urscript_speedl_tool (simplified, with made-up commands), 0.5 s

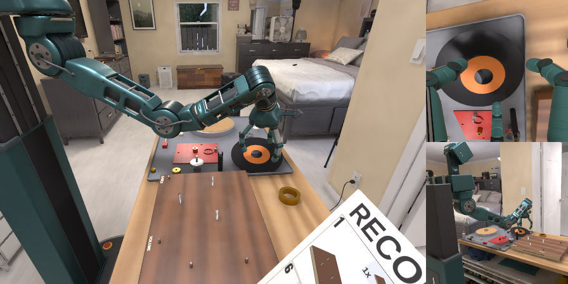R 158 354 622, 3 100 7, -56 7 -82, 99, tips 0 -58 153, 50 29 153, -50 29 153. Base. Camera 423, 0 47 88, 100 1 0

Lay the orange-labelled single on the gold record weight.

speedl(in_tool([-0.038, -0.024, 0.030, 0.29, -0.08, -0.75]), a=5)
rq_move(0)
set_thumb([0.000, -0.052, -0.008])
set_index([0.048, 0.028, -0.009])
set_middle([-0.049, 0.028, -0.010])
set_base([0.000, 0.000, 0.000])
